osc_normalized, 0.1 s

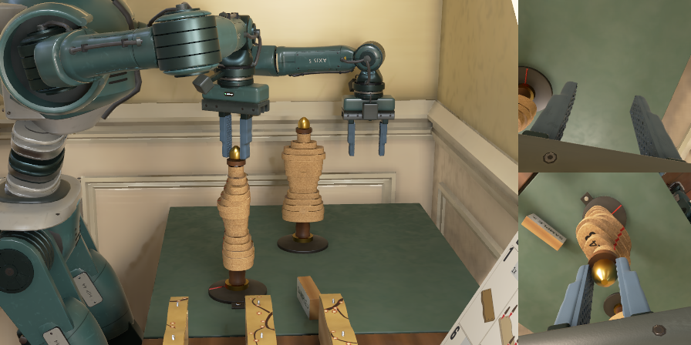R 345 -143 273, 0 0 -100, -89 46 0, 24. L 639 210 181, 0 0 -100, 100 -3 0, 55. Base. Camera 330 -1601 644, 4 96 -27, 100 -4 0

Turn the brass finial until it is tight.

[0.000, 0.000, 0.000, 0.000, 0.000, 0.000, 0.72, 0.000, 0.000, 0.000, 0.000, 0.000, 0.000, -0.01, 0.000, 0.000, 0.000]
